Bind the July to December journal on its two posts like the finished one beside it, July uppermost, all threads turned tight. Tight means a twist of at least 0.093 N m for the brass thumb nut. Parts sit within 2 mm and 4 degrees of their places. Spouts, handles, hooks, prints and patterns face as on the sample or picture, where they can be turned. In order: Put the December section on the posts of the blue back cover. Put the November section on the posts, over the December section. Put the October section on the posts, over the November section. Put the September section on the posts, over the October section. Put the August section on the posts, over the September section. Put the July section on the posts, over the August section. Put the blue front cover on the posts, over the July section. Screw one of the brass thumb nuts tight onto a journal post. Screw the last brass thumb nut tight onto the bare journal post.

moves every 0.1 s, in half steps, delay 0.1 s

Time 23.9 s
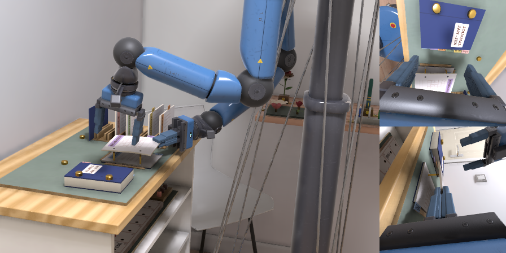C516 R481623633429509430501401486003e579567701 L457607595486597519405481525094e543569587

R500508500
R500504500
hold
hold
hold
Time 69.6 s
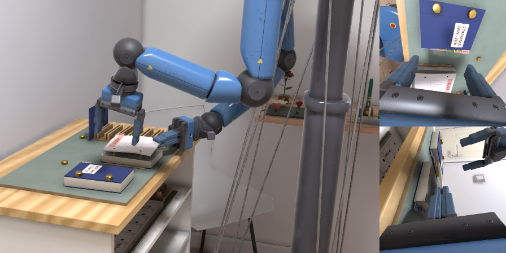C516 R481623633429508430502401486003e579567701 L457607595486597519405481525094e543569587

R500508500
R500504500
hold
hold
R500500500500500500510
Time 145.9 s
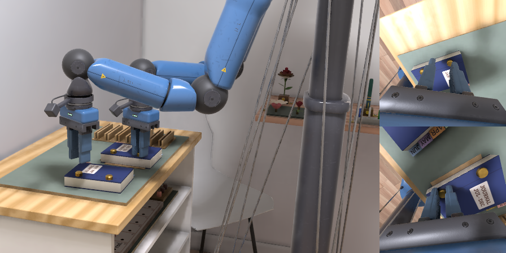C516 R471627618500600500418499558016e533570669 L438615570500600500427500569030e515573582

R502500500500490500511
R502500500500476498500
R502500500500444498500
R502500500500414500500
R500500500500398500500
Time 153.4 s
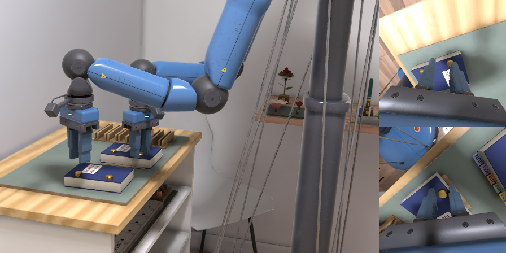C516 R471627618500600500440500420027e533570669 L438615570500600500427500569030e515573582

R500500500500390500500
R500500500500390500500
R500500500500390500500
R502498500500390500500
R502498500500390500500
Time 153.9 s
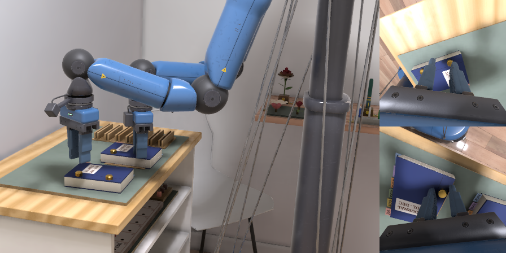C516 R471627618500600500539500408027e533570669 L438615570500600500427500569030e515573582

R500500500500390500500
R500500500500390500500
R500500500500390500500
R500500500502390500500
R500500502500392500500
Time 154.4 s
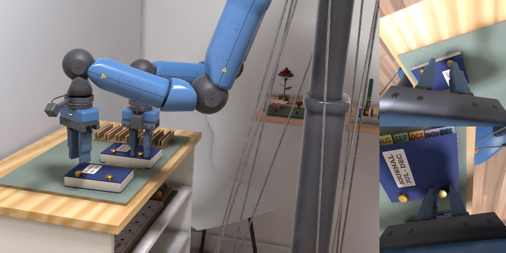C516 R471627618500600500599500488027e533570669 L438615570500600500427500569030e515573582

R500498500500392500500
R500498500500400500500
R502500500500418500473
hold
R500500500500508500500
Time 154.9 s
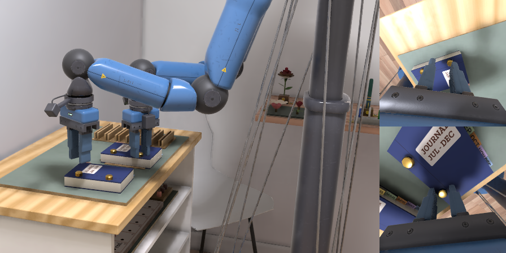C516 R471627618500600500573500569027e533570669 L438615570500600500427500569030e515573582

R500498500500554500500
R500498500500586500500
R500500500500602500500
R500500500500606500500
R500500500500610500500
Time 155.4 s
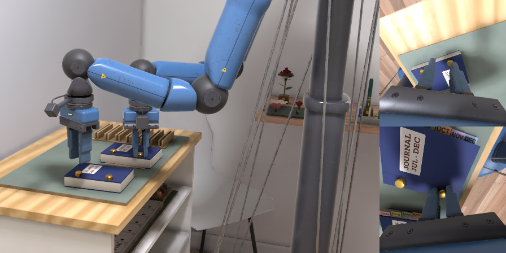C516 R471627618500600500600500509016e533570669 L438615570500600500427500569030e515573582

R500500500500610500500
R500500500500610500500
R500500500500608500500
R500500500502610500500
R500500500502610500500
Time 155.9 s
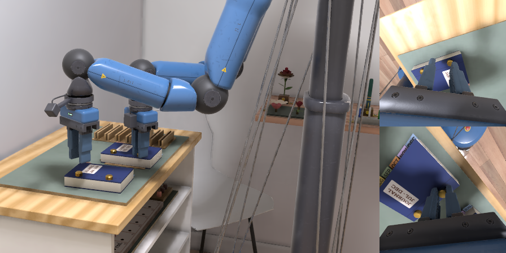C516 R471627618500600500558500419016e533570669 L438615570500600500427500569030e515573582

R500500500500610502500
R500500500500610502500
R500500500500610500500
R500500500500610500500
R500500500500610500500
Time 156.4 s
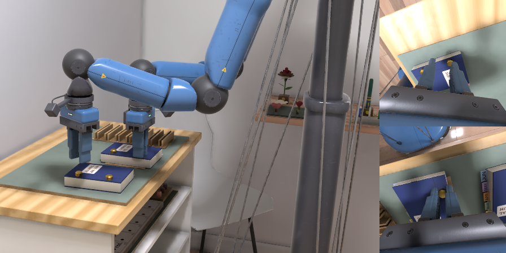C516 R471627618500600500459500409016e533570669 L438615570500600500427500569030e515573582

R500500500500610500500
R500500500500610500500
R500500500500612500500
R500500500500610500500
R500500500500608500500
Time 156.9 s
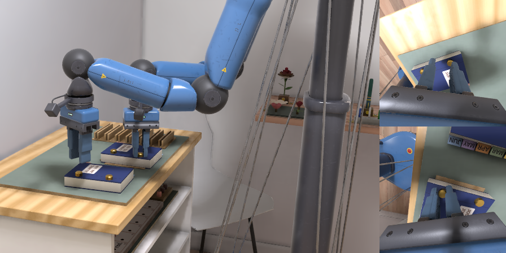C516 R471627618500600500400500490016e533570669 L438615570500600500427500569030e515573582

R500500500500600500500
R500500500500586500500
R500500500500552500500
hold
hold
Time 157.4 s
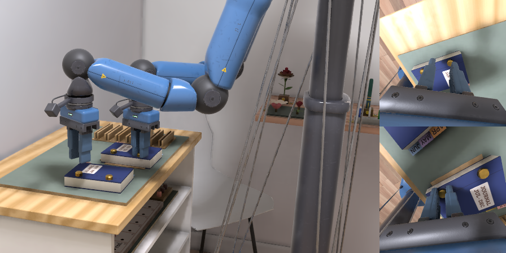C516 R471627618500600500418500557016e533570669 L438615570500600500427500569030e515573582

hold
R500500500500500500507
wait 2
R500500500500502500500
R500500500500510500500
R500500500500518500500
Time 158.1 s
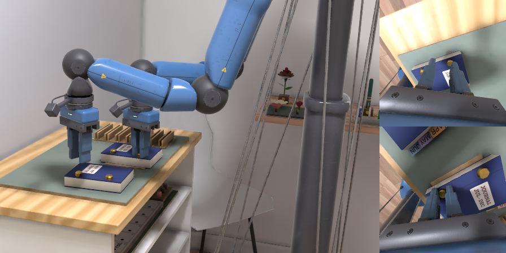C516 R471627618500600500418500558017e533570669 L438615570500600500427500569030e515573582

R500500500500514500500
hold
hold
R500500500500492500510
R500500500500476500500
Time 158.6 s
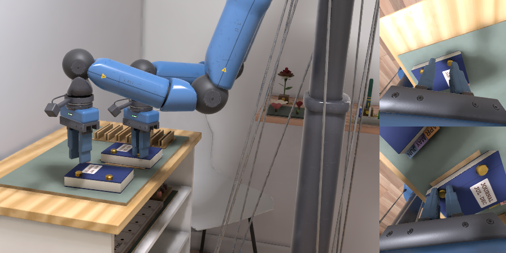C516 R471627618500600500423500564017e533570669 L438615570500600500427500569030e515573582

R500500500500444500500
R500500500500414500500
R500500500500400500500
R500500500500392500500
R500498500500390500500
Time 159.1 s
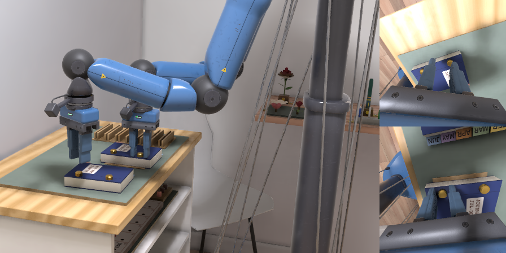C516 R471628618500600500400500510027e533570669 L438615570500600500427500569030e515573582

R502498500500390500500
R502500500500390500500
R500500500500394498500
R500500500500406498500
R500500500500426500473
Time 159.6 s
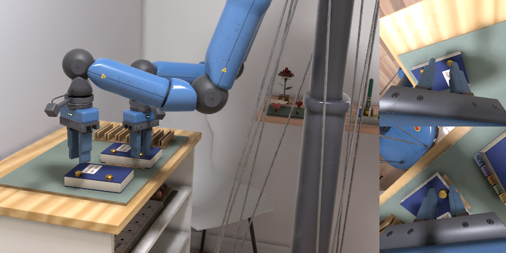C516 R471628618500600500441500419027e533570669 L438615570500600500427500569030e515573582

R500500500
R500498500500508500500
R500498500500550500500
R500500500500580500500
R500500500500598500500
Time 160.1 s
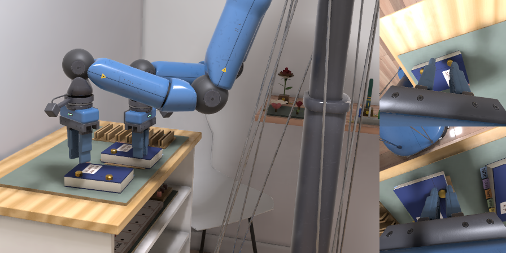C516 R471628618500600500454500411016e533570669 L438615570500600500427500569030e515573582

R500500500500606500500
R500500500500610500500
R500500500500610500500
R500500500500610500500
R500500500500606500500
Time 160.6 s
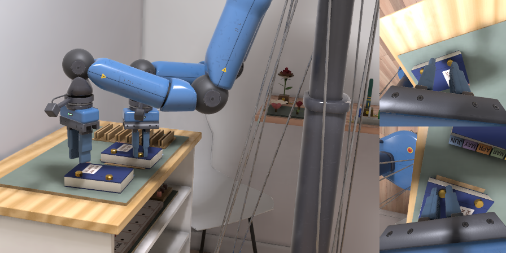C516 R471628618500600500401500488016e533570669 L438615570500600500427500569030e515573582

R500500500500590500500
R500500500500570500500
R500500500500542500500
hold
hold
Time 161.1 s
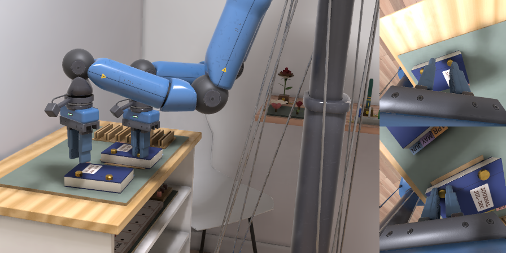C516 R471628618500600500417500556016e533570669 L438615570500600500427500569030e515573582

hold
R500498500500502500507
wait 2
R500498500500504500500
R500500500500510500500
R500500500500518500500
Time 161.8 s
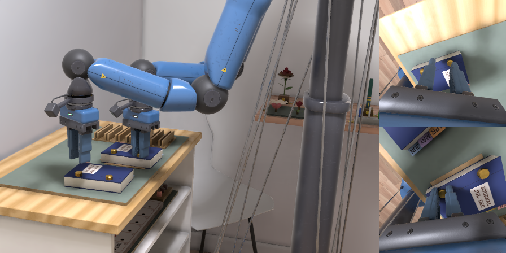C516 R471628618500600500419500558016e533570669 L438615570500600500427500569030e515573582

hold
hold
R500498500500502500500
hold
R500498500500502500514
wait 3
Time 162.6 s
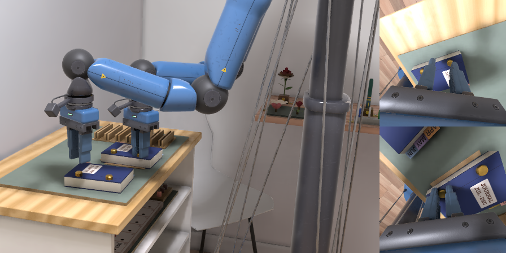C516 R471628618500600500423500564016e533570669 L438615570500600500427500569030e515573582

hold
hold
hold
hold
R500486500
R502470504
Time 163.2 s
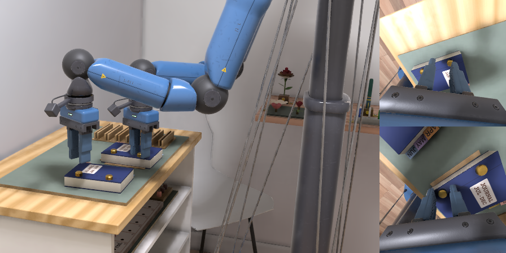C516 R471627618500600500424500565030e533570669 L438615570500600500427500569030e515573582

R500468522500494500500
R501474544500490500500
R501480564500486500500
R502484578502484500500
R501488586502482500500
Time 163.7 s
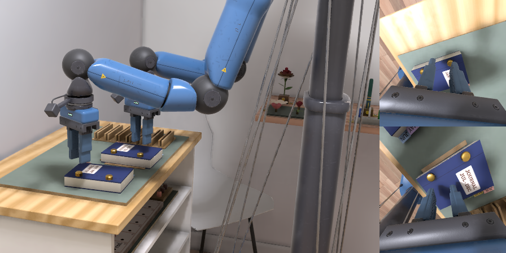C516 R471620629500600500418500558030e536572674 L438615570500600500427500569030e515573582

R501492588500480500500
R503496587500482498500
R502496578502484498500
R501498566502486500500
R500500552500488500500
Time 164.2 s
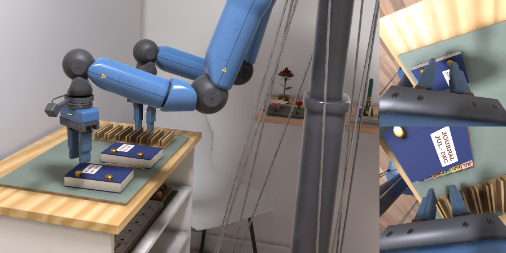C516 R472618652500600500410500543030e542575684 L438615570500600500427500569030e515573582

R502500528
R501498508502498500500
hold
hold
hold
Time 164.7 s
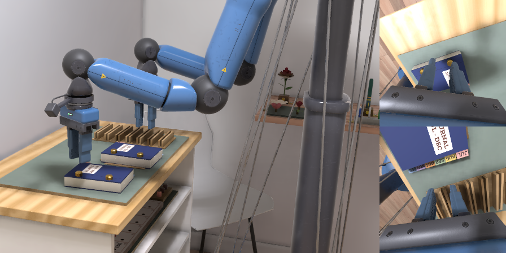C516 R472618657500600500408500539030e544576686 L438615570500600500427500569030e515573582

R500500500
hold
hold
hold
hold
